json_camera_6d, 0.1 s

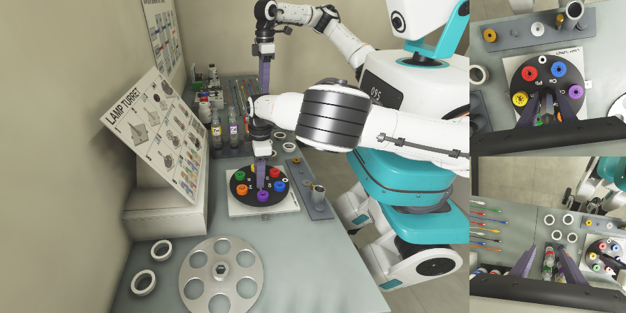R 115 -274 893, 5 81 58, 8 58 -81, 60. L 81 75 747, 5 81 58, 8 57 -81, 39. Base. Camera 547, -5 -81 -58
{"right": {"position": [0.115, -0.274, 0.893], "rotation": [0.996, -0.084, 0.035, 0.077, 0.579, -0.812], "gripper": 0.060}, "left": {"position": [0.081, 0.075, 0.747], "rotation": [0.996, -0.086, 0.037, 0.079, 0.574, -0.815], "gripper": 0.039}, "base": [0.000, 0.000, 0.000]}

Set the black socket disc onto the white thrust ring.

{"right": {"position": [0.115, -0.273, 0.893], "rotation": [0.996, -0.084, 0.035, 0.077, 0.579, -0.812], "gripper": 0.060}, "left": {"position": [0.081, 0.075, 0.747], "rotation": [0.996, -0.085, 0.037, 0.079, 0.574, -0.815], "gripper": 0.052}, "base": [0.000, 0.000, 0.000]}
